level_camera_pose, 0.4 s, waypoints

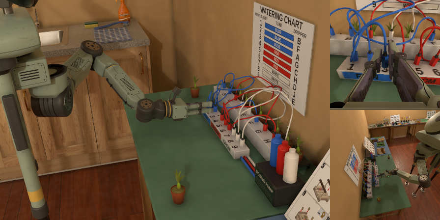R 123 641 1331, 96 11 26, 27 -3 -96, 11. Base. Camera 720, -3 44 90, 100 6 0
R531660583596511526527497404011 B500500500

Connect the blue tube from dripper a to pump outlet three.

R540662585597507521521500402000
